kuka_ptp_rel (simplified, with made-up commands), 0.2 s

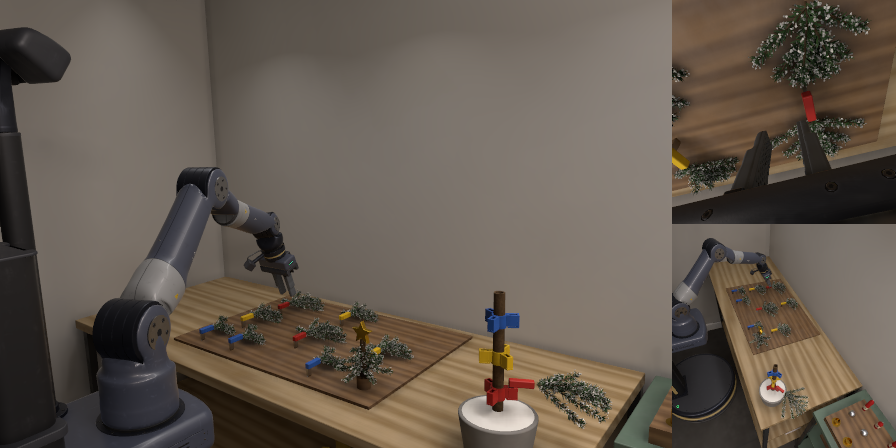R joints -21 55 54 -8 52 24, 685 214 92, 34 0 -94, -1 100 0, 30. Torso joints 507. Base. Camera -480 -959 590, 75 63 -18, 64 -77 -4

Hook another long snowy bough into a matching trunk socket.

PTP_REL {A1 0.04, A2 0.01, A3 -0.01, A4 0.04, A5 0.00, A6 -0.05}
SET_base({forward 3.3, left 30.3, turn_left 0.09})
